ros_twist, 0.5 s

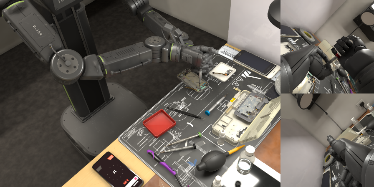R 562 191 163, 40 92 -1, 92 -40 -2, 0, tips 46 84 65, 19 39 47, 4 38 45, -11 35 39, -24 38 55. L 547 135 85, 57 -82 1, -82 -57 0, 0, tips 15 -30 90, 16 -45 92, 6 -38 52, -9 -36 47, -18 -35 42. Base. Camera 937 -415 763, -53 39 -75, 69 72 -11

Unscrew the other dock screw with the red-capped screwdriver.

right_twist: {linear: {x: 0.000, y: -0.002, z: 0.000}, angular: {x: 0.00, y: 0.00, z: 0.00}}
right_gripper: {position: 0.000}
right_thumb: {thumb_x: 0.000, thumb_y: 0.000, thumb_z: 0.000}
right_index: {index_x: 0.000, index_y: 0.000, index_z: 0.000}
right_middle: {middle_x: 0.000, middle_y: 0.000, middle_z: 0.000}
right_ring: {ring_x: 0.000, ring_y: 0.000, ring_z: 0.000}
right_little: {little_x: 0.000, little_y: 0.000, little_z: 0.000}
left_twist: {linear: {x: 0.002, y: 0.004, z: -0.001}, angular: {x: 0.01, y: 0.00, z: 0.45}}
left_gripper: {position: 0.000}
left_thumb: {thumb_x: 0.000, thumb_y: 0.000, thumb_z: 0.000}
left_index: {index_x: 0.000, index_y: 0.000, index_z: 0.000}
left_middle: {middle_x: 0.000, middle_y: 0.000, middle_z: 0.000}
left_ring: {ring_x: 0.000, ring_y: 0.000, ring_z: 0.000}
left_little: {little_x: 0.000, little_y: 0.000, little_z: 0.000}
cmd_vel: {linear: {x: 0.000, y: 0.000}, angular: {z: 0.000}}
